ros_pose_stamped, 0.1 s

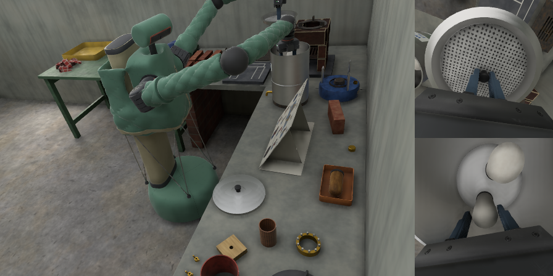R 760 175 268, 0 0 -100, 91 42 0, 59. L 686 520 414, 0 0 -100, 0 100 0, 21. Camera 884 -1464 1002, -31 75 -58, 95 27 -17
right_pose: {position: {x: 0.7598, y: 0.1751, z: 0.2680}, orientation: {x: -0.538, y: -0.843, z: 0.000, w: 0.001}}
right_gripper: {position: 0.0590}
left_pose: {position: {x: 0.6858, y: 0.5196, z: 0.4136}, orientation: {x: 0.000, y: -1.000, z: -0.002, w: 0.000}}
left_gripper: {position: 0.0210}

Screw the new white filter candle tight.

right_pose: {position: {x: 0.7598, y: 0.1756, z: 0.2674}, orientation: {x: -0.525, y: -0.851, z: 0.001, w: 0.001}}
left_pose: {position: {x: 0.6859, y: 0.5197, z: 0.4139}, orientation: {x: 0.000, y: -1.000, z: -0.001, w: 0.001}}
left_gripper: {position: 0.0000}
